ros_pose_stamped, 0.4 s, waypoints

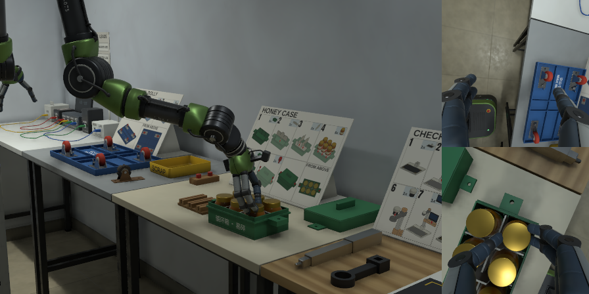R 425 -552 81, 12 -31 -94, -90 -43 3, 38, tips 0 -27 144, 12 28 146, -12 28 147. L 302 688 249, 17 17 -97, 99 -2 17, 126, tips 0 73 146, 12 -72 147, -12 -72 147. Base. Camera -557 -1558 507, 64 74 -19, 76 -65 0
right_pose: {position: {x: 0.4249, y: -0.5519, z: 0.0809}, orientation: {x: 0.836, y: -0.523, z: 0.135, w: 0.101}}
right_gripper: {position: 0.0384}
right_thumb: {thumb_x: 0.0000, thumb_y: -0.0275, thumb_z: 0.1445}
right_index: {index_x: 0.0115, index_y: 0.0279, index_z: 0.1463}
right_middle: {middle_x: -0.0115, middle_y: 0.0281, middle_z: 0.1465}
left_pose: {position: {x: 0.3024, y: 0.6885, z: 0.2488}, orientation: {x: -0.704, y: -0.699, z: -0.122, w: 0.001}}
left_gripper: {position: 0.1261}
left_thumb: {thumb_x: 0.0000, thumb_y: 0.0731, thumb_z: 0.1458}
left_index: {index_x: 0.0115, index_y: -0.0718, index_z: 0.1469}
left_middle: {middle_x: -0.0115, middle_y: -0.0718, middle_z: 0.1469}
base: {forward: 0.0000, left: 0.0000, turn_left: 0.000}

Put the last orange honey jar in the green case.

right_pose: {position: {x: 0.4251, y: -0.5512, z: 0.0814}, orientation: {x: 0.836, y: -0.523, z: 0.134, w: 0.101}}
right_gripper: {position: 0.0468}
right_thumb: {thumb_x: 0.0000, thumb_y: -0.0326, thumb_z: 0.1447}
right_index: {index_x: 0.0115, index_y: 0.0313, index_z: 0.1465}
right_middle: {middle_x: -0.0115, middle_y: 0.0333, middle_z: 0.1468}
left_pose: {position: {x: 0.3394, y: 0.6145, z: 0.2409}, orientation: {x: -0.732, y: -0.670, z: -0.120, w: 0.007}}
left_gripper: {position: 0.0904}
left_thumb: {thumb_x: 0.0000, thumb_y: 0.0531, thumb_z: 0.1458}
left_index: {index_x: 0.0115, index_y: -0.0517, index_z: 0.1469}
left_middle: {middle_x: -0.0115, middle_y: -0.0517, middle_z: 0.1469}
